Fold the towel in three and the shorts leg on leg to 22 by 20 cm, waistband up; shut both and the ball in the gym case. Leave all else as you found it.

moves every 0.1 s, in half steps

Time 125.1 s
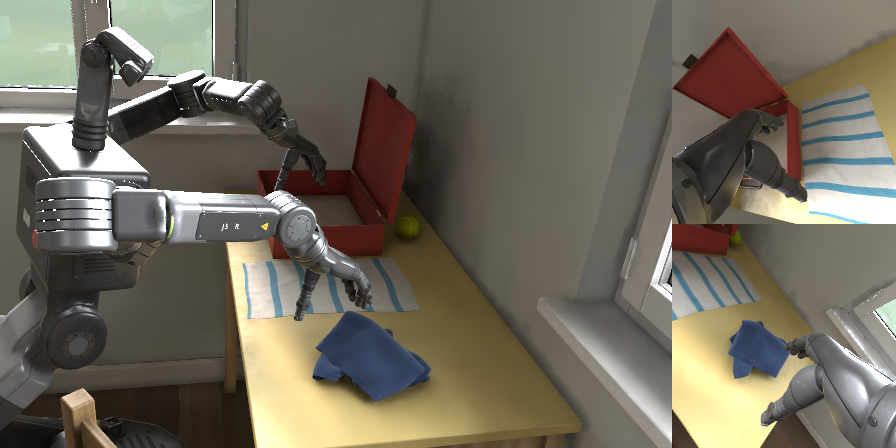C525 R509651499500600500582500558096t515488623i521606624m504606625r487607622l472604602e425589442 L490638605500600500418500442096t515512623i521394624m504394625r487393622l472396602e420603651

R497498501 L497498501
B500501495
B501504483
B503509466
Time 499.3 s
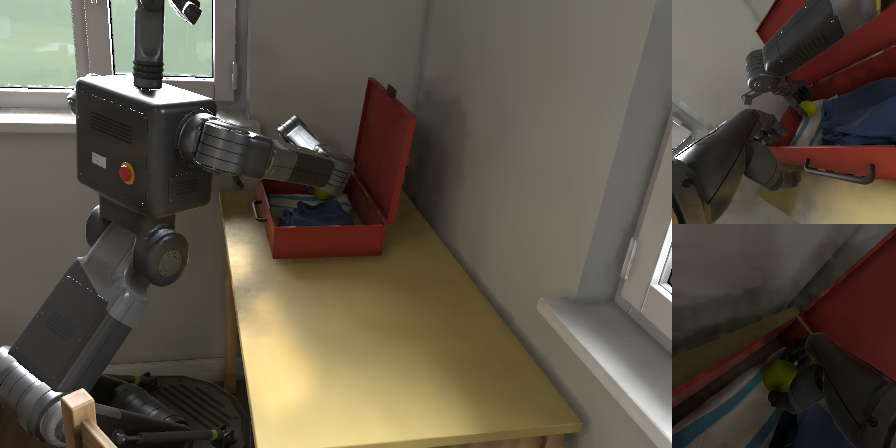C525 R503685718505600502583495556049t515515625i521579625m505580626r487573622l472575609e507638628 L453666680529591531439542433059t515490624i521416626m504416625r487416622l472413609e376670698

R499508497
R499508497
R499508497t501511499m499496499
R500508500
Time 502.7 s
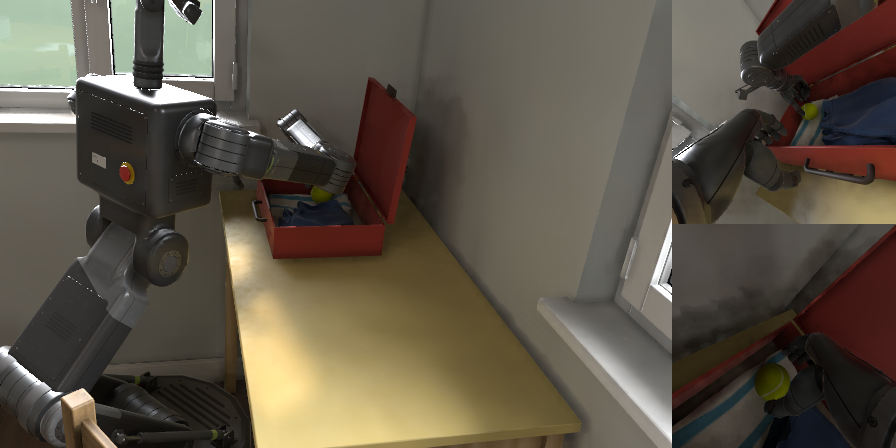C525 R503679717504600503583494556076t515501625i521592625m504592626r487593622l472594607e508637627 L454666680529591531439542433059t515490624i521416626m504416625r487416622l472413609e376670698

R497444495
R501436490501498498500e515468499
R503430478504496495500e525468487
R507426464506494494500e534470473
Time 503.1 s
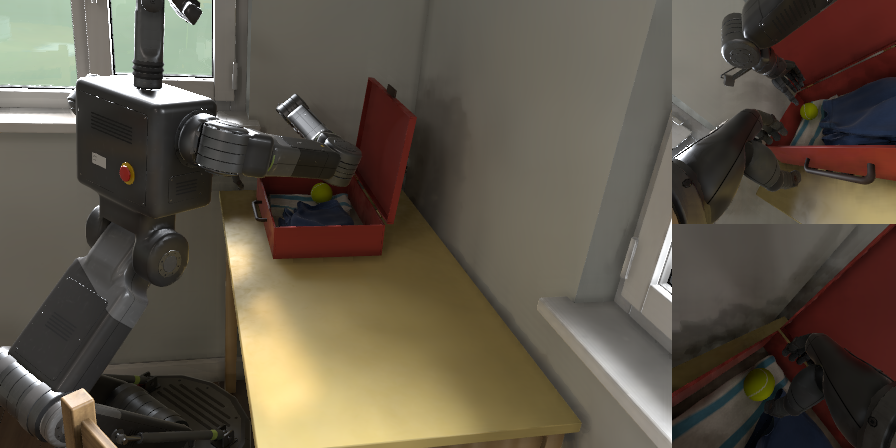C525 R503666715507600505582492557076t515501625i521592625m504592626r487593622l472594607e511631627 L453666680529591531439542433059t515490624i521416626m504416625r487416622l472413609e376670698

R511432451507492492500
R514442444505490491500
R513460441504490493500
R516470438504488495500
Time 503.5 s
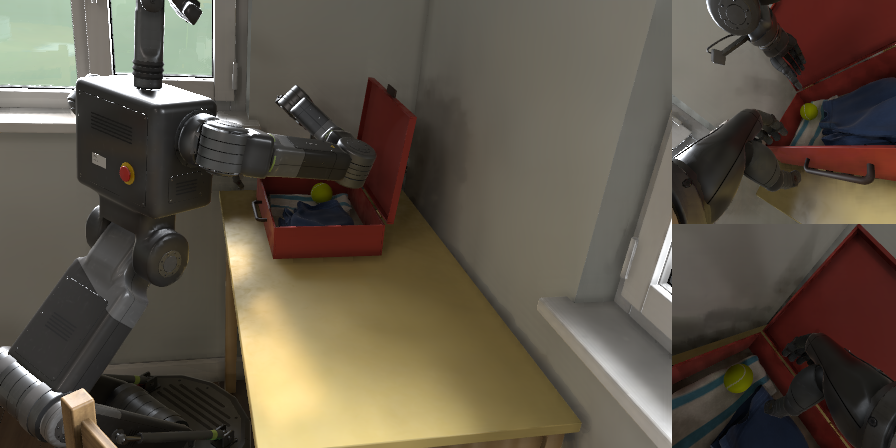C525 R506656704511599510577485562076t515501625i521592625m504592626r487593622l472594607e519628618 L454666680529591531439542433059t515490624i521416626m504416625r487416622l472413609e376670698

R517478432504488495500
R521480427504486495500
R521482423503486497500e538492413
R524484417503486497500e534488406
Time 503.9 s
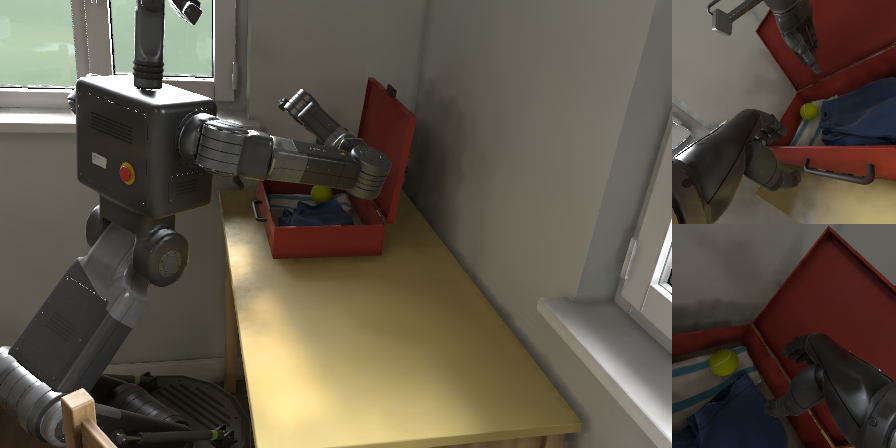C525 R510652690514598514570481568076t515501625i521592625m504592626r487593622l472594607e526627602 L454666680529591531439542433059t515490624i521416626m504416625r487416622l472413609e376670698

R525486414503486497500
R526488412503486499500
R526490412501486498500
R526490412501486498500
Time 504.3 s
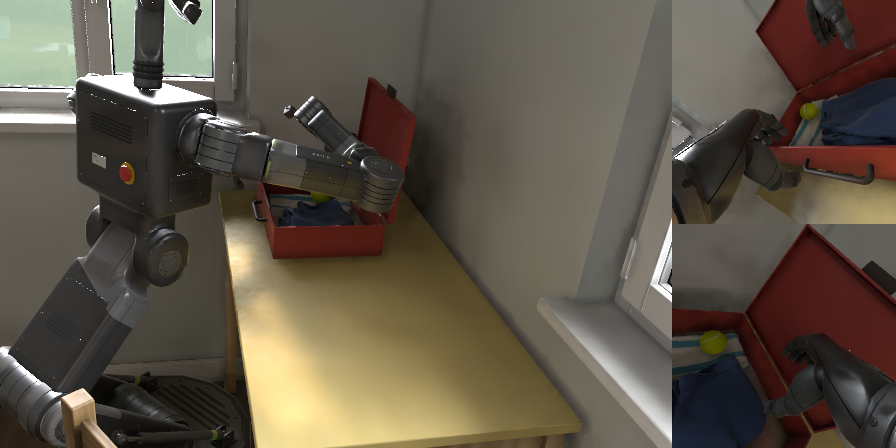C525 R516650672514598517563478575076t515501625i521592625m504592626r487593622l472594607e531625580 L454666680529591531439542433059t515490624i521416626m504416625r487416622l472413609e375669698

R526492412503488497500
R527494414503490499500
R526496418503492499500
R527498421503492499500
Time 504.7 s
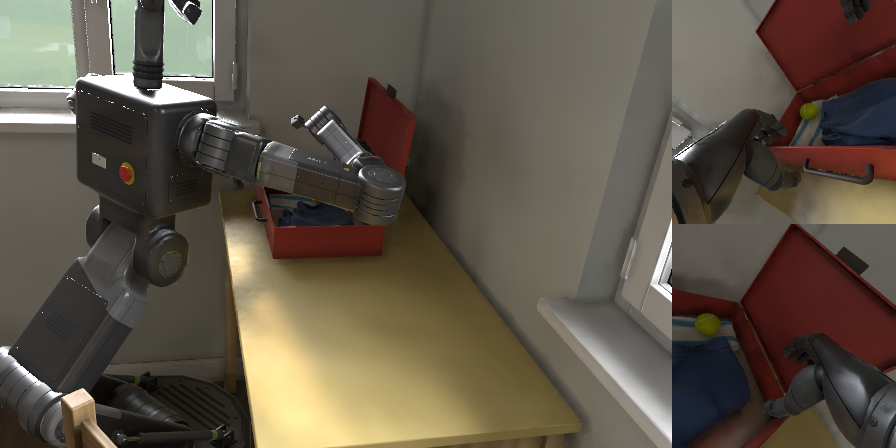C525 R521650655514597520557475578076t515501625i521592625m504592626r487593622l472594607e530621556 L454666680529591531439542433059t515490624i521416626m504416625r487416622l472413609e375669698

R527498422503492499500
R529498421503494499500
R531498424503494499500
R531498424503494499500
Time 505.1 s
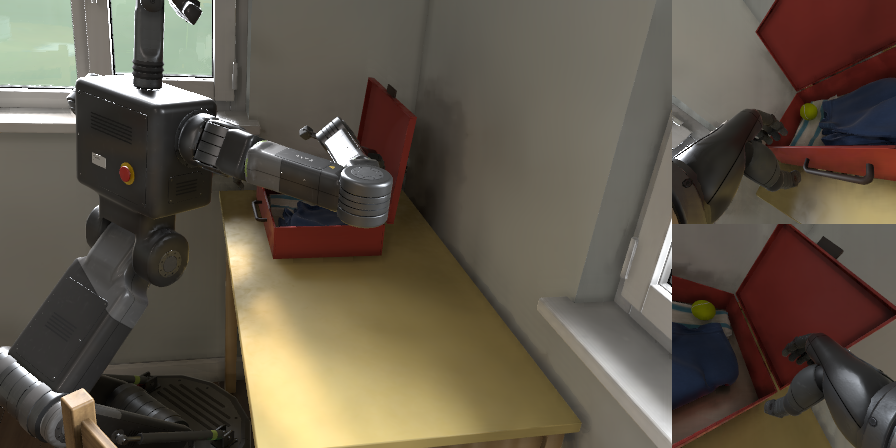C525 R527650640514596523553473580076t515501625i521592625m504592626r487593622l472594607e522612533 L454666680529591531439542433059t515490624i521416626m504416625r487416622l472413609e375669698

R533498424503494499500
R534498425503496499500e431450419
R533498429503496499500
R532498433503496499500
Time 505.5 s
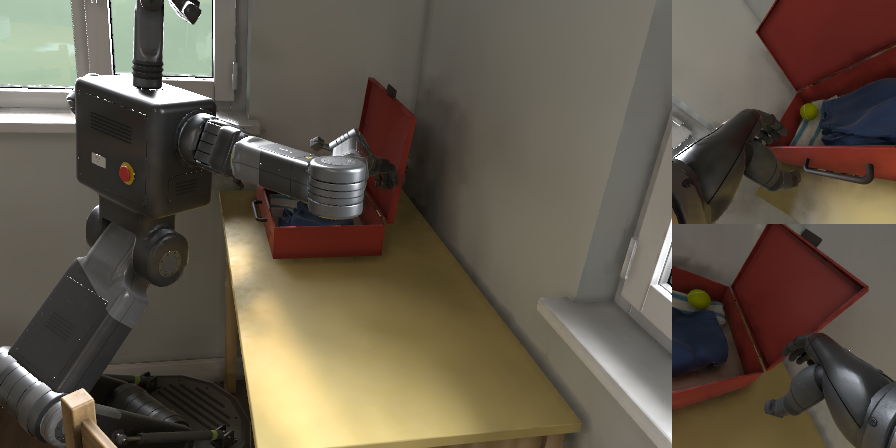C525 R534649625514596525550471582076t515501625i521592625m504592626r487593622l472594607e508602516 L454666680529591531439542433059t515490624i521416626m504416625r487416622l472413609e375669698

R530500438
R528498444501498498500
R526498452
R525500455
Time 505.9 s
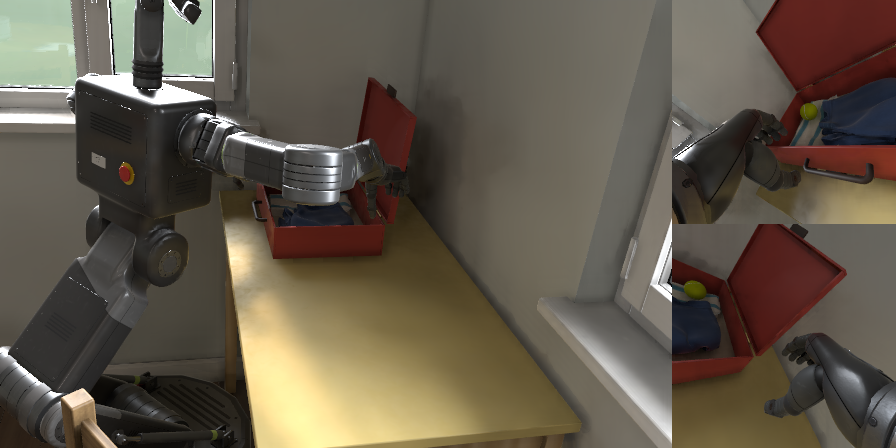C525 R539649614515595526549470582076t515501625i521592625m504592626r487593622l472594607e498594509 L454666680529591531439542433059t515490624i521416626m504416625r487416622l472413609e375669698

R523500461502500501500
R519498466
R515498473500498500500
R511498478
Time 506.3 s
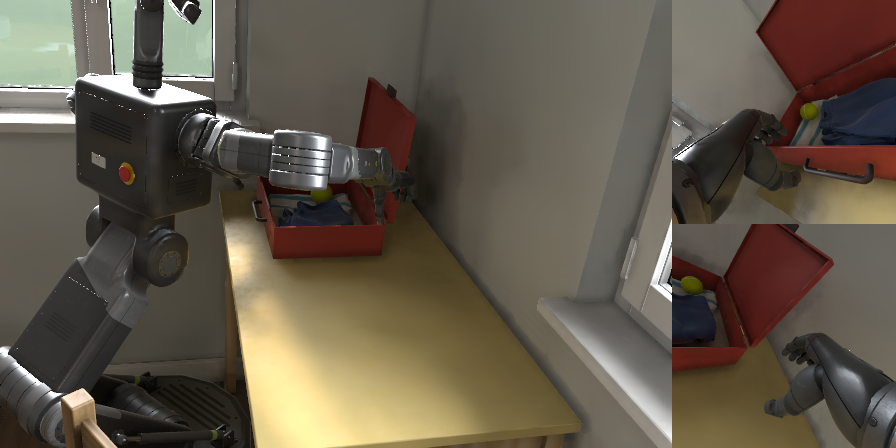C525 R544649606515595527548469582076t515501625i521592625m504592626r487593622l472594607e492588507 L453666680529591531439542433059t515490624i521416626m504416625r487416622l472413609e375669698

R506498487
hold
R499500502
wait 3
R499498504
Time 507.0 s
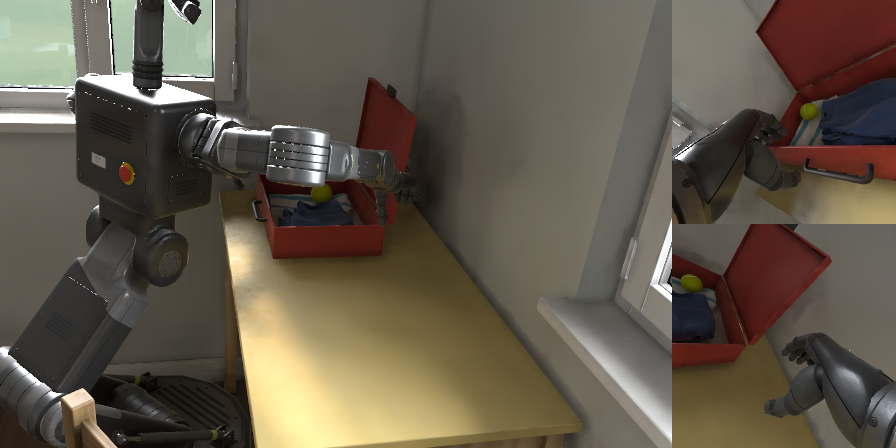C525 R544650605515595527548469582076t515501625i521592625m504592626r487593622l472594607e491586507 L454666680529591531439542433059t515490624i521416626m504416625r487416622l472413609e375669698

R498500506
hold
R498500506
R499498504
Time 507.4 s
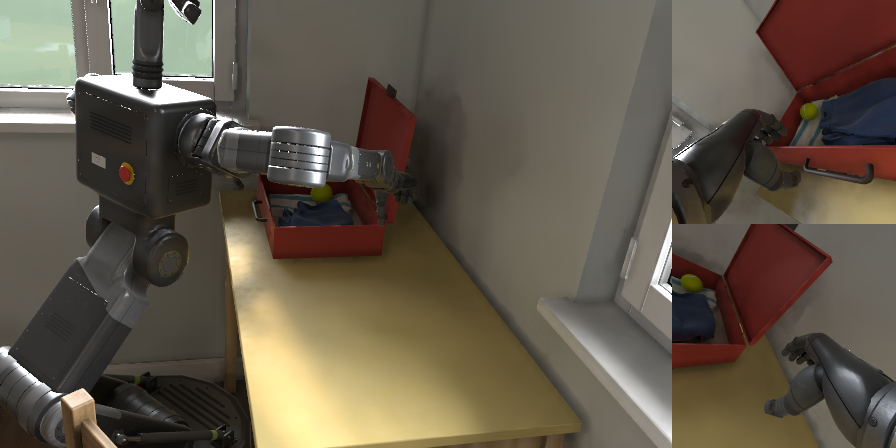C525 R544650605515595527548469582076t515501625i521592625m504592626r487593622l472594607e492587507 L454666680529591531439542433059t515490624i521416626m504416625r487416622l472413609e375669698

hold
hold
B498497498
B491489491
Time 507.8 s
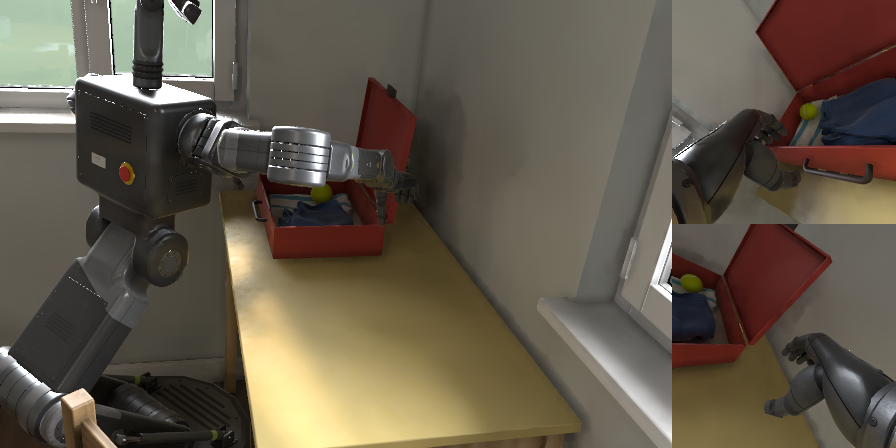C525 R544650605515595526548470582076t515501625i521592625m504592626r487593622l472594607e492587507 L454666679529591531439542433059t515490624i521416626m504416625r487416622l472413609e375669698

B480477482
B470466473
B465460468
R501498492503500499500 B464460468
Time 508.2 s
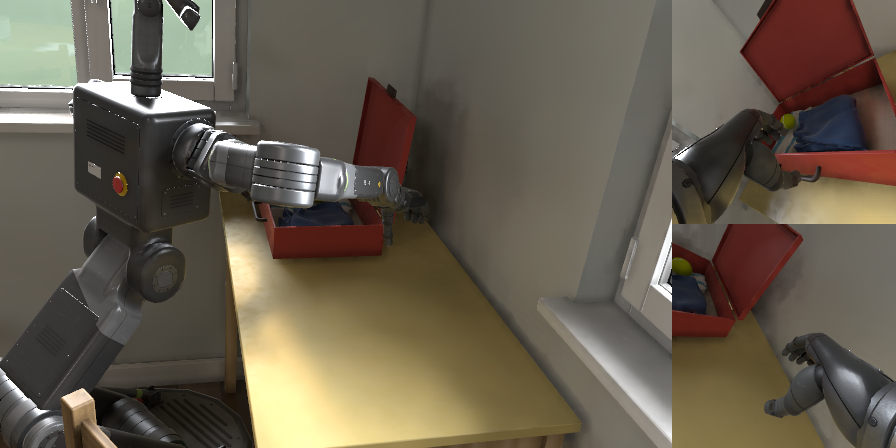C525 R547650575517595525555469578076t515501625i521592625m504592626r487593622l472594607e488586485 L463665656531591529434542438059t515490624i521416626m504416625r487416622l472413609e385669683

B469466473
B479477481
B491489490
hold
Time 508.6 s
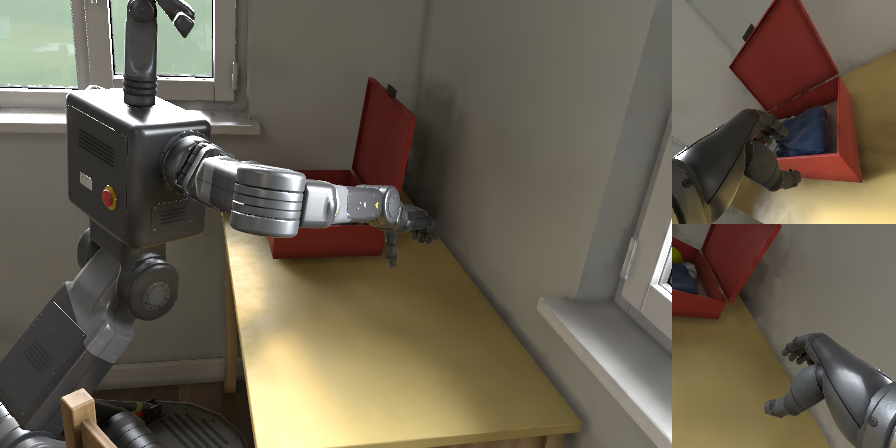C525 R547649556519595526558468575076t515501625i521592625m504592626r487593622l472594607e483587466 L467665642533590527431543441059t515490624i521416626m504416625r487416622l472413609e391669671

hold
R501502504
hold
hold
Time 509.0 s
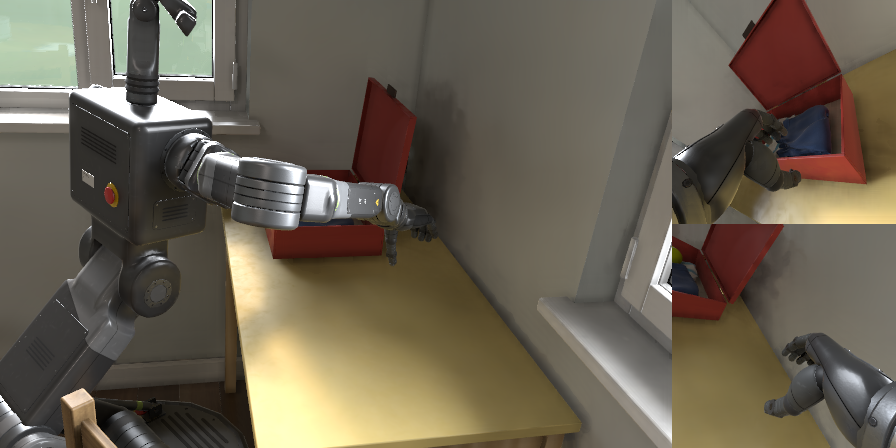C525 R548650558518595525558469575076t515501625i521592625m504592626r487593622l472594607e483587467 L467666643533591527431542441059t515490624i521416626m504416625r487416622l472413609e392669671

hold
hold
hold
hold
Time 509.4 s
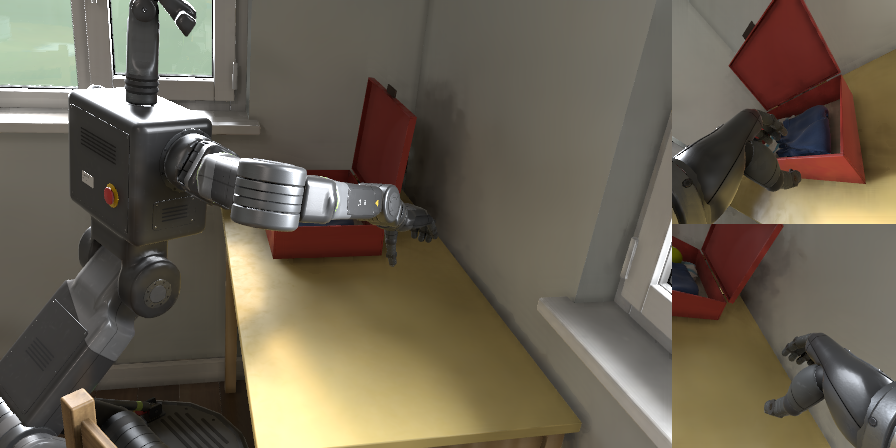C525 R548650558519595525558469575076t515501625i521592625m504592626r487593622l472594607e483587467 L467666643533591527431542441059t515490624i521416626m504416625r487416622l472413609e392669671

hold
L501488504
L504476508500502500500
L506466513500504500500
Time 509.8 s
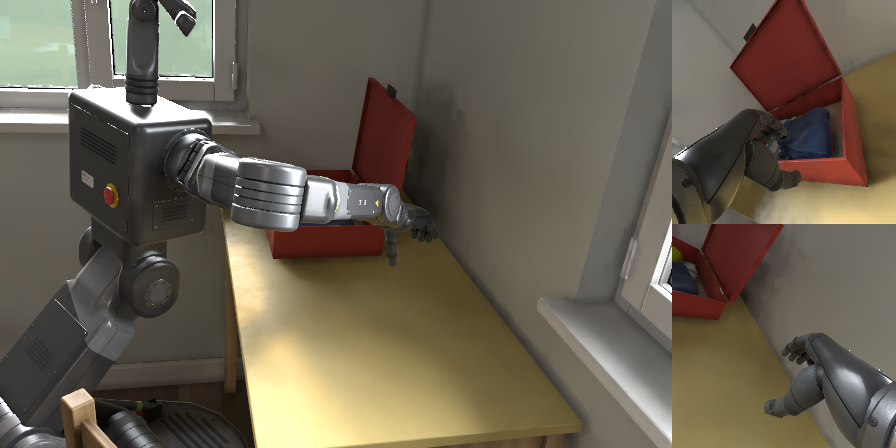C525 R548650558519595525558469575076t515501625i521592625m504592626r487593622l472594607e483587467 L468664643533591527431542442059t515490624i521416626m504416625r487416622l472413609e393669671

L508460515500504500500i500499500l500501500
L511452518500504500500i500501500
L513446519501506498500t500499500m500501500r500501500
L516442522501506498500t500495500i500502500e529466520
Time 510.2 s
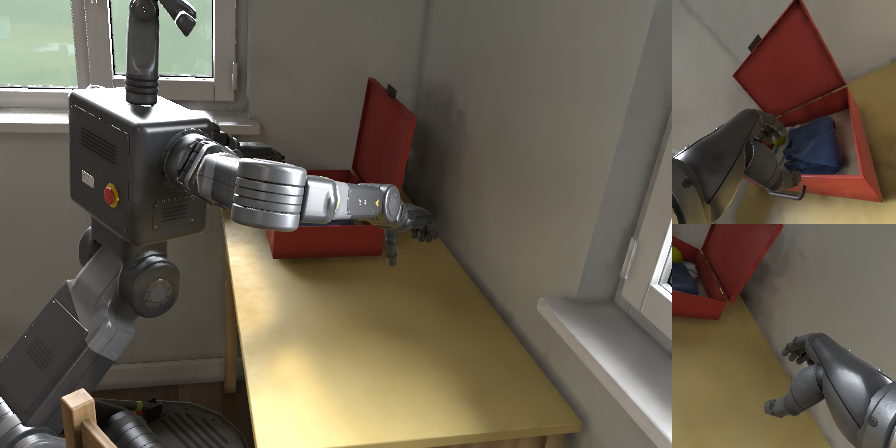C525 R548650558519595525558469575076t515501625i521592625m504592626r487593622l472594607e483587467 L470654646534590526429543444059t515490624i521416626m504416625r487416622l472414609e397665673

L519438525501506498500t500499500
L522432528502508501500t500495500i500503500m500502500
L526428529502510501500t500501500i500500499m499500500r500501500l500501500
L528426530501510498500t500501500i500500499m500501500
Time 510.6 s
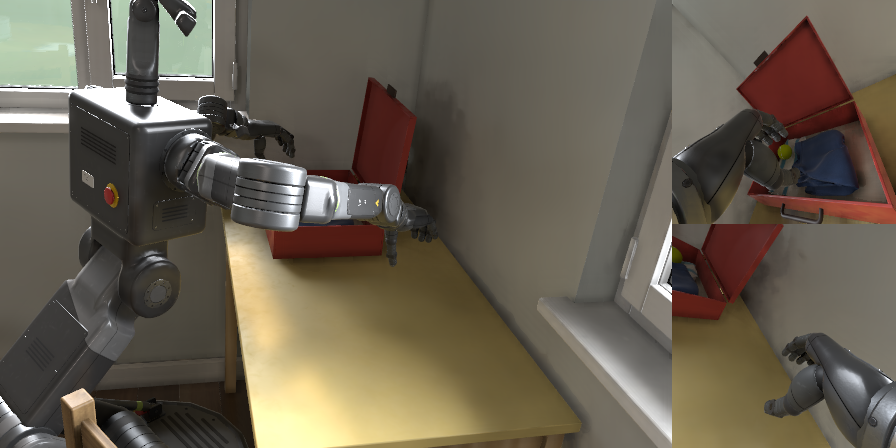C525 R548650558519595525558469575076t515501625i521592625m504592626r487593622l472594607e483587467 L475640652535590525425543449054t515487625i521418625m504418625r487417622l472415609e404657677

L530428533501508498500t500501500i500501500r500501500l500501500
L531430533501510498500i500501501
L533432536501510498500r500501500l500501500
L537432537501512498500m500501500r500501500
